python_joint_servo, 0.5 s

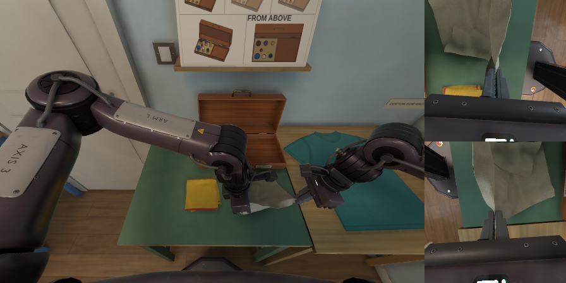R joints 105 87 -111 130 -75 7 43, 338 -285 925, 0 25 -97, 100 -1 0, 3. L joints 99 7 -103 113 -62 0 105, 326 -99 923, 0 -24 -97, -100 0 0, 2. Torso joints 725. Base. Head 0 48. Camera 133 -3 1434, 67 0 -75, 0 -100 0
right.servo_j([1.834, 1.517, -1.932, 2.262, -1.315, 0.129, 0.755])
right.gripper.move(0.003)
left.servo_j([1.733, 0.131, -1.800, 1.964, -1.082, 0.002, 1.830])
left.gripper.move(0.002)
torso.move(0.725)
base.move(0.000, 0.000, 0.000)
head.move(0.000, 0.838)

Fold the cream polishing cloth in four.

right.servo_j([1.925, 1.416, -1.795, 2.055, -1.421, 0.403, 0.698])
right.gripper.move(0.005)
left.servo_j([1.844, 0.284, -1.690, 1.897, -1.075, 0.202, 1.689])
left.gripper.move(0.000)
torso.move(0.724)
